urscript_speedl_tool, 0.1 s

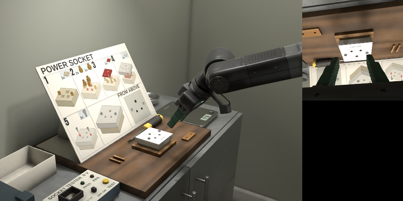R 82 416 916, -45 84 30, -56 0 -83, 50. Camera 550, 0 36 93, 100 -1 0

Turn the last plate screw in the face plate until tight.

speedl(in_tool([0.004, 0.001, -0.006, -0.09, -0.04, -0.01]), a=5)
rq_move(139)
